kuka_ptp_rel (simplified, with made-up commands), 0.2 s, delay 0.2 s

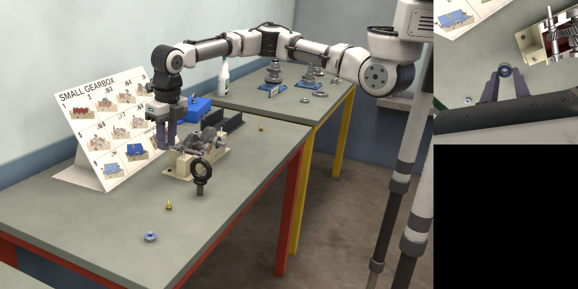R joints 31 95 -94 94 94 -86 -95, 763 150 132, 2 0 -100, -36 -93 -1, 27. Torso joints 598. Base. Camera 360 1086 569, 25 -88 -40, -96 -29 5

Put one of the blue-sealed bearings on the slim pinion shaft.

PTP_REL {A1 6.81, A2 -0.43, A3 -1.20, A4 7.18, A5 -1.16, A6 1.52, A7 -3.79}
GRIP(24.9)
